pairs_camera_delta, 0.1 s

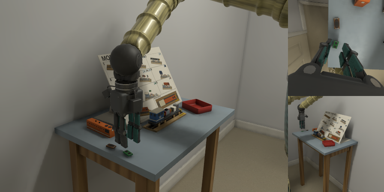R -49 122 727, 0 95 31, 76 -20 61, 33. Camera 395, 1 -95 -30

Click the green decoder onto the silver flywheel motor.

position x=+0 y=+13 z=+3 rotation rx=-0.2 ry=-0.1 rz=+0.3
